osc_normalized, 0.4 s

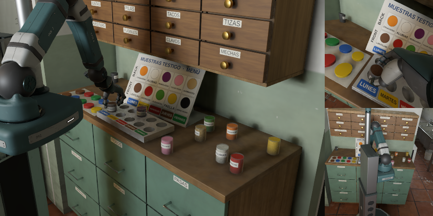R -15 549 913, -32 13 -94, 34 94 1, 48, tips 15 16 124, 21 79 125, 4 79 125. Base. Camera 893 -644 1500, -44 81 -38, 88 47 0

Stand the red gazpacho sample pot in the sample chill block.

[0.008, 0.000, 0.134, 0.000, 0.000, 0.000, -0.09, -0.001, -0.005, 0.000, 0.000, -0.001, 0.000, 0.000, 0.001, 0.000, 0.000, 0.000, 0.000]
